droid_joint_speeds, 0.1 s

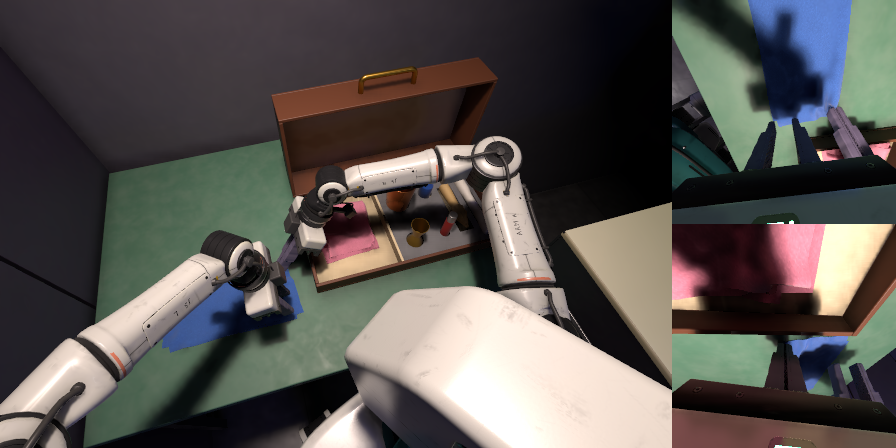R joints 107 32 -107 97 -62 52 -12, 485 2 843, 5 53 -85, -93 34 15, 2. L joints 137 20 -128 107 -39 58 129, 388 44 878, -7 -19 -98, 95 -32 0, 30. Torso joints 207. Base. Camera 123 88 1584, 44 -29 -85, -56 -83 -1

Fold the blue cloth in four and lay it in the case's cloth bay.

[0.00, 0.01, 0.00, 0.00, 0.00, 0.00, 0.00, 1.00, 0.00, 0.01, -0.05, 0.12, -0.06, -0.18, 0.10, 0.76, 0.000, 0.000, 0.000, 0.00]
